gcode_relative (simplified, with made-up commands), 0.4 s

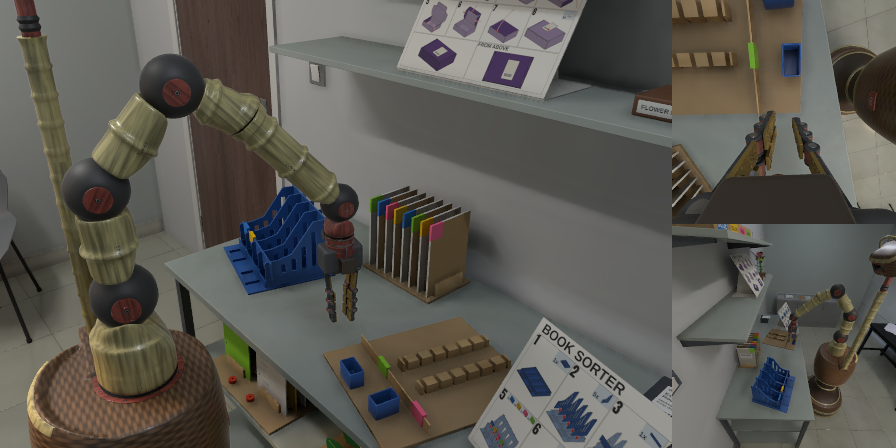R 488 -31 129, 1 1 -100, -100 5 -1, 26. Base. Camera -27 -1064 917, 40 81 -44, 90 -44 -1

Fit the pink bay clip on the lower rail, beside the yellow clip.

G91 G1 X11.9 Y-93.7 Z-11.4 A-0.4 B0.2 C-0.5 S26.1
